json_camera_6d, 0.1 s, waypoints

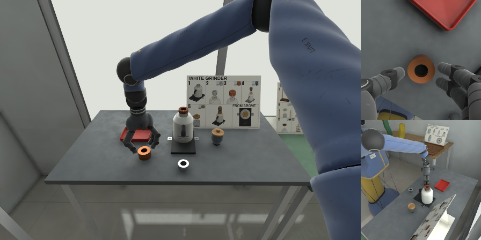R -167 118 779, -1 83 55, 85 -29 45, 59, tips 0 -42 176, 15 40 178, -15 40 178. Base. Camera 583, 0 -84 -54
{"arm": {"position": [-0.167, 0.118, 0.779], "rotation": [-0.531, -0.472, 0.704, 0.848, -0.286, 0.447], "gripper": 0.059, "thumb": [0.000, -0.042, 0.176], "index": [0.015, 0.040, 0.178], "middle": [-0.015, 0.040, 0.178]}, "base": [0.000, 0.000, 0.000]}

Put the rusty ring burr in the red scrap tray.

{"arm": {"position": [-0.121, 0.001, 0.742], "rotation": [-0.509, -0.647, 0.568, 0.858, -0.324, 0.400], "gripper": 0.073, "thumb": [0.000, -0.048, 0.176], "index": [0.015, 0.047, 0.178], "middle": [-0.015, 0.047, 0.178]}, "base": [0.000, 0.000, -0.001]}
